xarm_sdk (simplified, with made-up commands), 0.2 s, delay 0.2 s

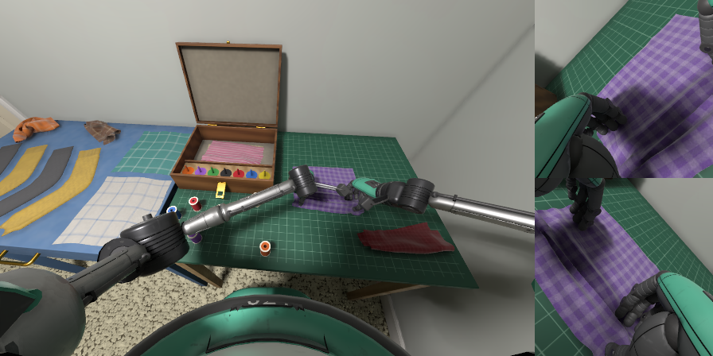R 420 -289 16, 0 2 -100, 97 24 1, 28, tips 15 21 125, 21 66 125, 4 62 126, -12 59 122, -28 61 109. L 460 -128 14, 0 -1 -100, -96 26 -1, 75, tips 15 -1 124, 21 -91 126, 4 -90 125, -13 -92 122, -28 -93 108. Base. Head 0 48. Camera 107 0 549, 62 0 -79, 0 -100 0
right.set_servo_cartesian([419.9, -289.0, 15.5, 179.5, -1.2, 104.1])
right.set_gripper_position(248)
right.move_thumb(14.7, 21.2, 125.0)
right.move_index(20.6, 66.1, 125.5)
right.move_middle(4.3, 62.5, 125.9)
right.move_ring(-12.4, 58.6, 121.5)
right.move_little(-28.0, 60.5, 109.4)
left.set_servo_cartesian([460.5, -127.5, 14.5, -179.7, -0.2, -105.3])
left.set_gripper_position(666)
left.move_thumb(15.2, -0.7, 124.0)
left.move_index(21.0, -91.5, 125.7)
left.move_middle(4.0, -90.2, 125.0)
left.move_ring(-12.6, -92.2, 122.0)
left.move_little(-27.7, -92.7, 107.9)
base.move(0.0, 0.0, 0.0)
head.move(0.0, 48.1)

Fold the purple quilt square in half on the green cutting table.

right.set_servo_cartesian([420.9, -289.7, 13.0, 179.3, -1.2, 104.1])
right.set_gripper_position(196)
right.move_thumb(14.7, 26.1, 124.0)
right.move_index(20.6, 66.0, 125.5)
right.move_middle(4.3, 61.1, 125.7)
right.move_ring(-12.4, 58.5, 121.6)
right.move_little(-28.0, 59.7, 109.4)
left.set_servo_cartesian([456.1, -126.1, 12.1, -179.9, -0.2, -105.4])
left.set_gripper_position(850)
left.move_thumb(15.3, 9.1, 124.4)
left.move_index(21.0, -102.8, 124.8)
left.move_middle(4.0, -115.0, 123.2)
left.move_ring(-12.6, -102.0, 122.0)
left.move_little(-27.8, -102.0, 103.5)
base.move(0.0, -0.1, 0.0)
